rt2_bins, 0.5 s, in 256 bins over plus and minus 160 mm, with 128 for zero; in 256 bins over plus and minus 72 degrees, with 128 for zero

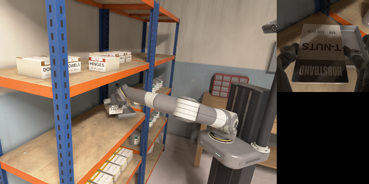R 577 -515 136, 0 -85 -53, -100 0 0, 91, tips 0 -62 176, 30 94 176, 0 52 178, -30 95 176. Camera 903 672 592, -38 -88 -29, -92 38 6

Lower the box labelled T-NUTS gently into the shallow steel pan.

0 70 68 127 128 128 129 127 128 128 128 128 128 128 128 128 128 128 128 128
